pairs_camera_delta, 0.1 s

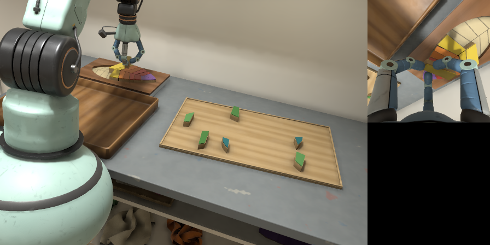R -208 -217 1282, -10 86 50, 5 -50 86, 19, tips 0 -18 132, 17 8 132, -15 7 133. Base. Camera 600, 10 -85 -51

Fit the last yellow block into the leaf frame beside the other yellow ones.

position x=-48 y=-1 z=+21 rotation rx=+0.5 ry=-0.4 rz=+0.1 grip=-15 thumb thumb_x=+0 thumb_y=+2 thumb_z=-1 index index_x=-6 index_y=-2 index_z=-3 middle middle_x=+7 middle_y=-3 middle_z=-4 | base forward=+0 left=+0 turn_left=+0.0
